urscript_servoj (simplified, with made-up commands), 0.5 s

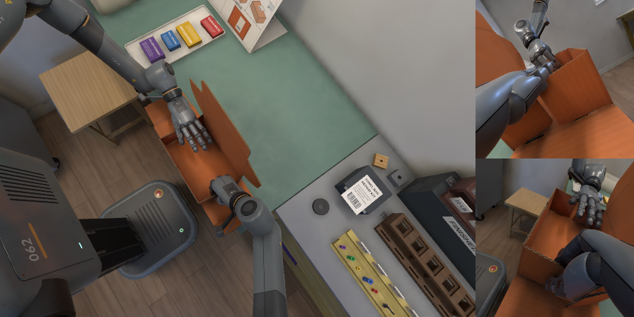R joints 54 68 -91 100 -54 38 113, 391 -112 817, -24 3 -97, 15 99 0, 0, tips 16 38 123, 24 51 124, 6 52 125, -13 47 121. L joints 63 62 -120 93 20 44 35, 421 112 788, -12 -47 -87, -7 88 -47, 27, tips 57 -104 74, 33 -143 96, 6 -153 101, -22 -144 97. Torso joints 680. Base. Camera 377 -180 1595, 18 16 -97, 82 -56 6
right: servoj([0.9453, 1.1895, -1.5953, 1.7410, -0.9429, 0.6600, 1.9803])
right: rq_move(255)
right: set_thumb([0.016, 0.038, 0.123])
right: set_index([0.024, 0.051, 0.124])
right: set_middle([0.006, 0.052, 0.125])
right: set_ring([-0.013, 0.047, 0.121])
left: servoj([1.1055, 1.0786, -2.0923, 1.6216, 0.3477, 0.7659, 0.6159])
left: rq_move(182)
left: set_thumb([0.057, -0.104, 0.074])
left: set_index([0.033, -0.143, 0.096])
left: set_middle([0.006, -0.153, 0.101])
left: set_ring([-0.022, -0.144, 0.097])
set_torso([0.680])
set_base([0.000, 0.000, 0.0000])

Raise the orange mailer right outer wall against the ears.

right: servoj([0.9500, 1.1923, -1.6072, 1.7587, -0.9617, 0.6133, 2.0305])
right: set_thumb([0.019, 0.055, 0.117])
right: set_index([0.023, 0.041, 0.120])
right: set_middle([0.006, 0.044, 0.120])
right: set_ring([-0.012, 0.048, 0.121])
left: servoj([1.0530, 1.0884, -2.0478, 1.6350, 0.3537, 0.7205, 0.5191])
left: rq_move(180)
left: set_thumb([0.058, -0.103, 0.074])
left: set_ring([-0.021, -0.143, 0.097])
set_base([0.000, 0.000, 0.0003])
